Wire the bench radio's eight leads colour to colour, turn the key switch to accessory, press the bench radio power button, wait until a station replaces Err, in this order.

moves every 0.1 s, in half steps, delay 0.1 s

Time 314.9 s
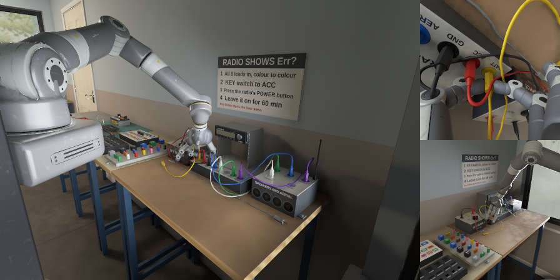C517 R489597505496592539401491512007t500483657i530597675m500512658r470598675e417472463

R498526499r500497501
R498528499
R498532499
hold
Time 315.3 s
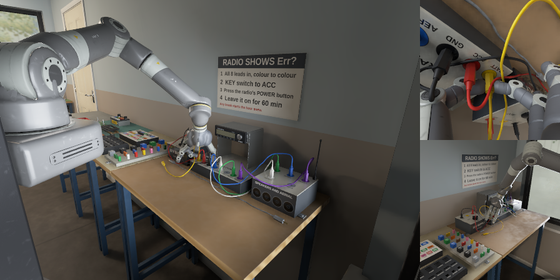C517 R490599505496592539401491511007t500483656i530595676m500513657r470595676e417473463

R498530499499500502500
hold
hold
R498522499t500516491i500502499m500473485r500502499
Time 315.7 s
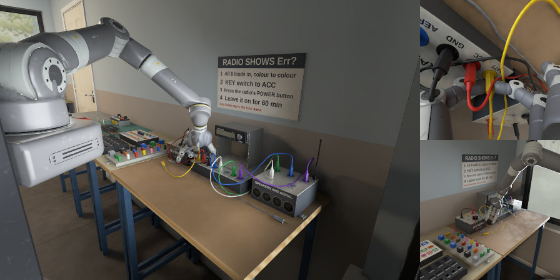C517 R490599505497592539401492511007t500483656i530595676m500514657r470595676e417473463

R498512499t500507496i500514493m500486494r500514493e500508503
R498504499t500496501i500520488m500503501r500522487e499504502
R498492499t500492502i500519488m500509503r500520488
R498476499t500492502i500515489m500511503r500516489
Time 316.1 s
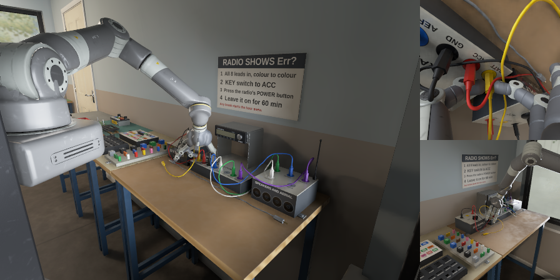C517 R489598505496592538401491512013t500480657i530613666m500516658r470614665e416472463

R498458499t500493501i500512490m500510502r500510491
R498436499t500496500m500505501
R497416498t500499500m500501500r500505496
R497398498t500501500i500502499m500498500r500503497e475438473
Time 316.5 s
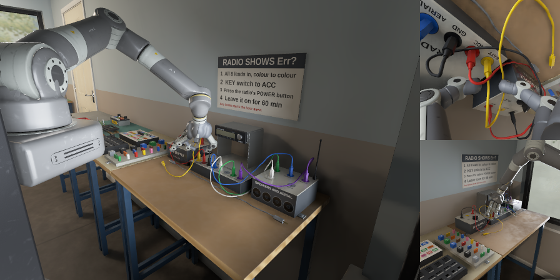C517 R489584505496592539401491511027t500474658i530624657m500525660r470620661e414462459

R495388496e473436469
R495396496r500505496e477440467
R497416498r500505496e483452472
R498452499e492476484
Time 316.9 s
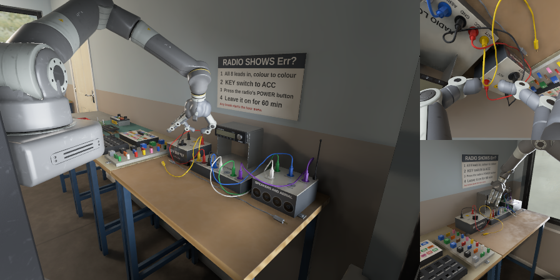C517 R488562504496592539401491511024t500475658i530625657m500523660r470622660e408450453

hold
hold
R502502501
hold
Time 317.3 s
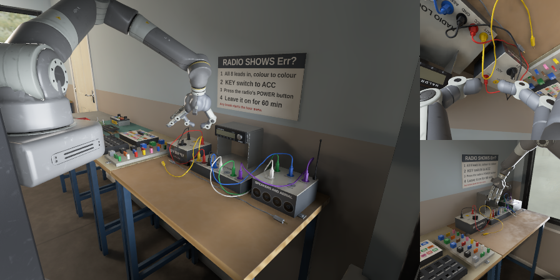C517 R488560504496592539401491511024t500475658i530625657m500523660r470624657e408449452

hold
R465510503496494499500t500491500m500509500
R426518504490486497500t500486504m500517508
R396524508486482495500t500484510m500518512
R381528510485480493500t500487511e408510495
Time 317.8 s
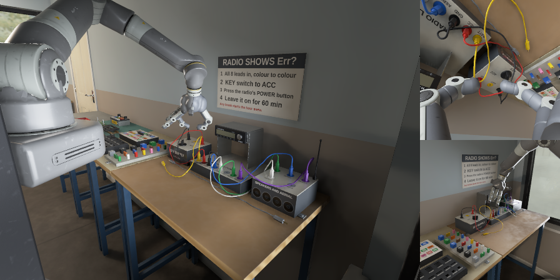C517 R480562505495593535401492507038t500469659i530625657m500530662r470624657e403449452

R379534510483478492500e405518493
R380536512480476493500e412524490
R387544522478472493500t500498501e424540500
R399554536474466491500
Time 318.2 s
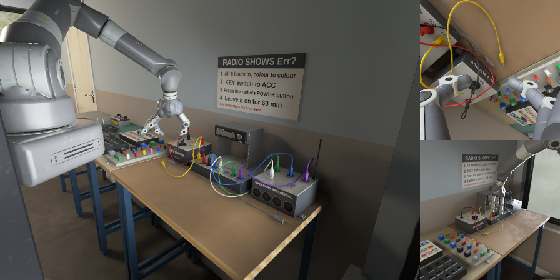C517 R451570507495598520401498488063t500456670i530625657m500542672r470624657e378455450

R418570551474468491500t500500499
R435580559478472493500
R457584553488482496500
R480580540496492499500
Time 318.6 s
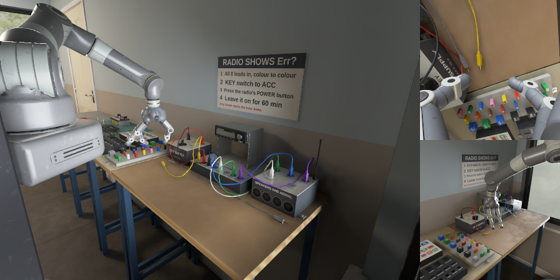C517 R433587518500600501406500465064t500455670i530625657m500542672r470624657e373472456

R507560510
R528540483500500500500
R533526470
R529518469
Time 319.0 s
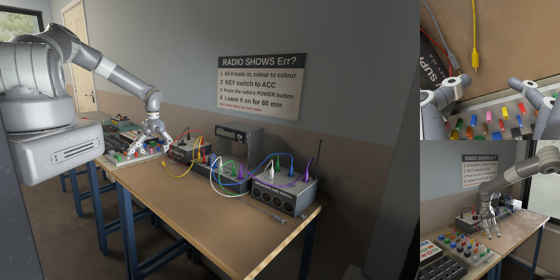C517 R436599519500600499407500464063t500456670i530625657m500542672r470624657e376479459

R517508481
hold
hold
hold
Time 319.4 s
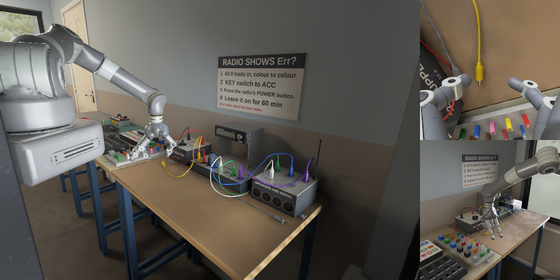C517 R439601515500600500407500464063t500456670i530625657m500542672r470624657e377479459

Re488514499
Re474534498
Re470544497
R500502500e468550496
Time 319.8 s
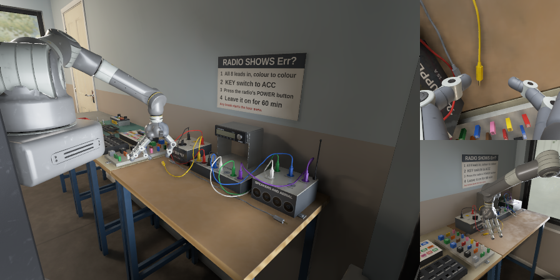C517 R439600515500600500407500464063t500456670i530625657m500542672r470624657e372485459

Re471550495
Re478548496
Re478550493
Re476556492
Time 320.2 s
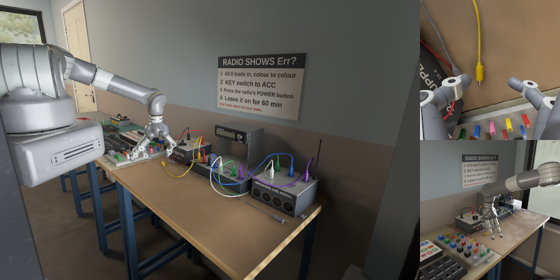C517 R439601515500600500407500464063t500456670i530625657m500542672r470624657e367496458

Re482546494
hold
R500502500
hold
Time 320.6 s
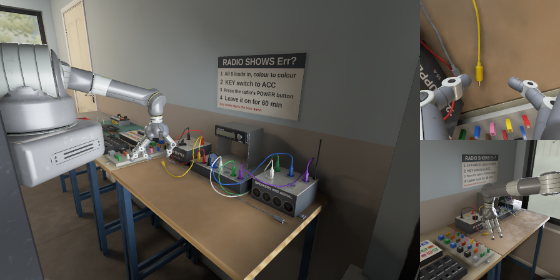C517 R439601515500600500407500464063t500456670i530625657m500542672r470624657e365502457

hold
R497520498
R495538496
R498540496
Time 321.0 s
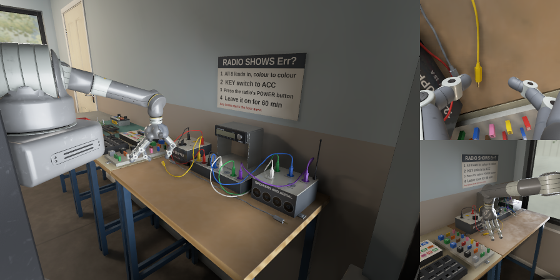C517 R438604515500600499407500464063t500456670i530625657m500542672r470624657e365503457

R500532497
R497520498502498501500
R491510496500496500500e488512493
R486502492501492498500
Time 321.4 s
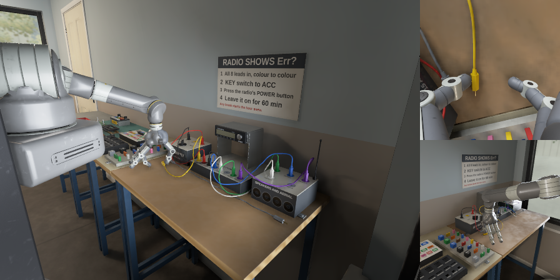C517 R438610515500600500407500463063t500455670i530625657m500542672r470624657e365506457

R482500491500492500500m500501500
R492498497
R504498501500498500500m500502500
R509498502m500501500
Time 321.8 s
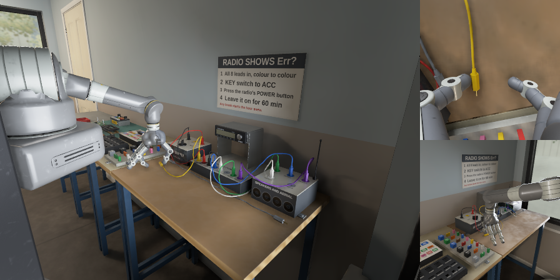C517 R436609514500600500409500459063t500455669i530625657m500542672r470624657e362507456

hold
R500498500
hold
Rt500502498m500496494
R502500501500496500500t500506492m500495492
